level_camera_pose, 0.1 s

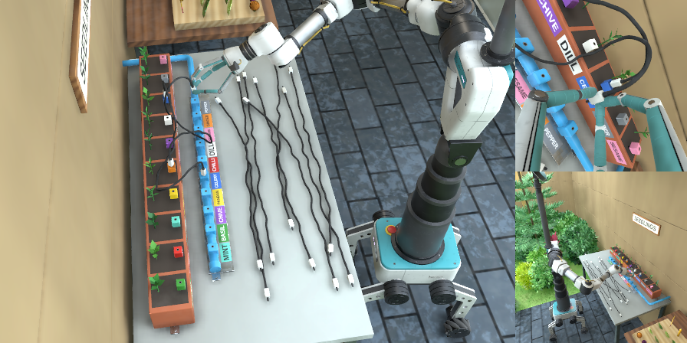R -208 1331 1402, -82 53 -21, -49 -46 74, 10, tips 0 -13 198, -6 7 194, -11 4 198. Base. Camera 2294, 0 78 62, 100 0 0
R448833600418553479451454574010t500500500i500500500m500500500 B500500500

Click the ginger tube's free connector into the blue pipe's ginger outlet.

R448842600413545480459456580044t500533485i478476483m540479477
